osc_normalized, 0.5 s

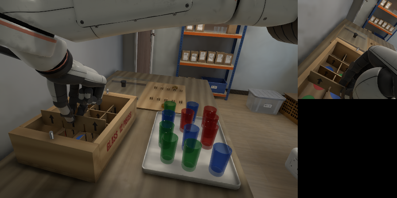R 811 -144 119, 13 -11 -98, -25 -97 8, 0, tips 21 57 176, 33 76 178, 8 77 178, -14 61 79, -31 59 72. Base. Camera 626 284 376, -5 -91 -42, -100 3 6

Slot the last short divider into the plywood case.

[0.001, 0.001, -0.111, 0.000, -0.001, -0.051, 1.00, 0.000, 0.000, 0.000, 0.000, 0.000, 0.000, 0.000, 0.000, 0.000, 0.000, 0.000, 0.000, 0.000, 0.000, 0.000, 0.000, 0.000, 0.000]
